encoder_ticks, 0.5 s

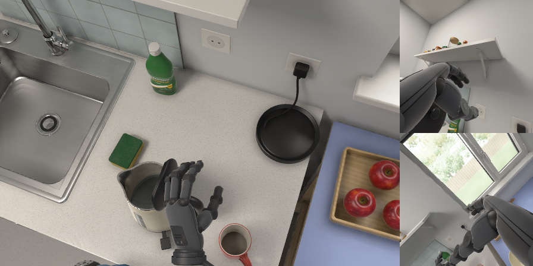R joints 68 35 -29 122 -107 60 -79, 438 -38 565, -11 98 -16, 99 10 -1, 96, tips 17 -13 122, 29 106 124, 6 107 125, -18 107 121. L joints 6 23 -17 134 -77 -92 95, 415 412 336, 74 62 -26, 32 -66 -68, 59, tips 17 -10 124, 27 -85 125, 6 -86 125, -16 -84 121. Torso joints 505. Camera 348 193 1114, 12 38 -92, 91 -41 -5
2819,2450,1714,3438,835,2725,1146,96,17,-13,122,29,106,124,6,107,125,-18,107,121,2120,2304,1850,3576,1172,996,3126,59,17,-10,124,27,-85,125,6,-86,125,-16,-84,121,505

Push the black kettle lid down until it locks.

2818,2450,1714,3438,834,2725,1146,96,17,-13,122,29,106,124,6,107,125,-18,107,121,2123,2174,1780,3496,1003,896,3039,49,17,-13,123,26,-81,125,6,-81,125,-16,-81,121,505
